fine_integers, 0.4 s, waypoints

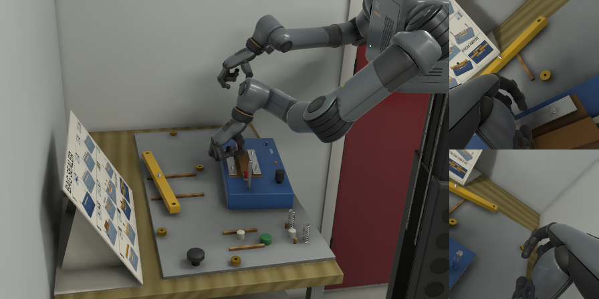R 480 -331 208, 0 0 -100, 100 -1 0, 16, tips 17 24 108, 26 69 109, 6 44 75, -13 40 66. L 503 -75 74, -23 -3 -97, -95 -23 23, 11, tips 17 -27 107, 26 -66 109, 6 -44 74, -13 -40 66. Base. Camera 591 1430 840, -4 -90 -44, -100 3 3
48047,-33073,20776,-22249,-22113,19,1633,1705,2365,10814,2597,6898,10928,560,4398,7478,-1312,4030,6639,50277,-7459,7404,23303,-18350,-2428,1141,1719,-2686,10748,2565,-6562,10930,560,-4392,7416,-1314,-4049,6593,0,0,0

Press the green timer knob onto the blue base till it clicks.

48040,-33069,20778,-22249,-22113,19,1640,1704,2357,10831,2562,6839,10927,560,4399,7490,-1330,4019,6631,50171,-7437,9357,23345,-18361,-2529,1142,1710,-2704,10732,2519,-6574,10924,560,-4359,7502,-1331,-4045,6639,-2,-2,-1
